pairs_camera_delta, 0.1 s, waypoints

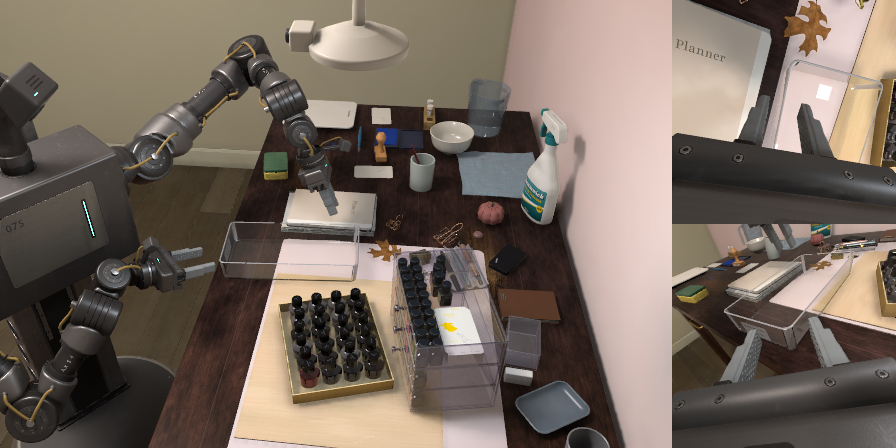R -301 81 1468, 80 -17 57, 57 48 -67, 56. L -8 -44 1592, 36 83 42, -6 47 -88, 34. Camera 1049, -1 -79 -61

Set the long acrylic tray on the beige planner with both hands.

R: position x=+1 y=+5 z=+13 | L: position x=-2 y=+4 z=+3 rotation rx=+1.3 ry=-1.4 rz=+0.4
